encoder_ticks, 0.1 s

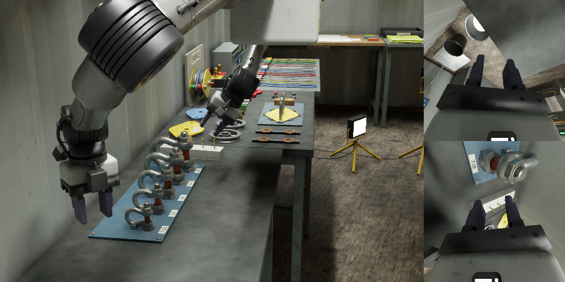R joints 13 70 -89 132 -25 -68 3, 220 -315 143, 59 -7 -80, 80 13 58, 40. L joints 49 73 -93 120 55 -61 11, 316 366 170, -1 0 -100, -72 -70 1, 38. Torso joints 761. Base. Camera -77 1221 597, 18 -94 -31, -98 -18 -2
2192,2846,1032,3553,1766,1271,2087,40,2604,2879,988,3413,2679,1354,2169,38,761,0,0,2048

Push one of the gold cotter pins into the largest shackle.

2188,2896,980,3521,1629,1298,1881,40,2604,2879,988,3413,2678,1354,2169,38,761,0,0,2048
